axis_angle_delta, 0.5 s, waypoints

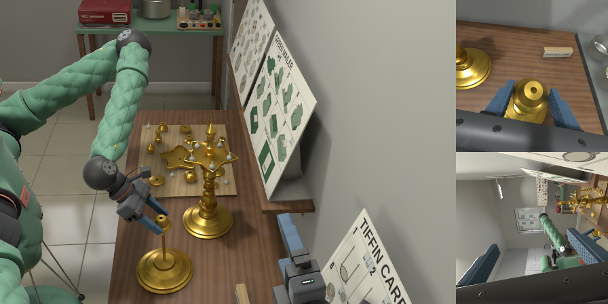R 625 -750 533, 15 99 7, 17 4 -99, 110. L 506 -320 206, 63 -32 -70, -45 -89 0, 56. Camera 338 -1176 1087, 31 74 -59, 94 -34 5

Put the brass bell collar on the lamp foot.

right position: -0.1 0.0 0.0
left position: 0.3 -0.2 -7.1; rotation: -0.51 -0.82 -0.26 0.3; gripper: 4.6
